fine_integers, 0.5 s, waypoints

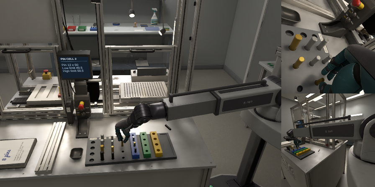R 801 -176 956, 0 0 -100, 50 -87 0, 13, tips 15 34 122, 24 61 122, 6 61 123, -8 31 78, -19 32 70. Base. Camera 1042 682 1718, -32 -81 -49, -94 35 2
80094,-17610,95582,30334,8120,-76,1270,1505,3353,12168,2358,6114,12241,649,6132,12275,-831,3122,7763,-1856,3247,6952,0,0,0

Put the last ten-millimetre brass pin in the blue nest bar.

80060,-17622,93528,30337,8116,-75,0,1513,4110,12173,2362,5708,12138,649,5227,12280,-906,3058,7678,-1805,3236,7098,18,23,-3
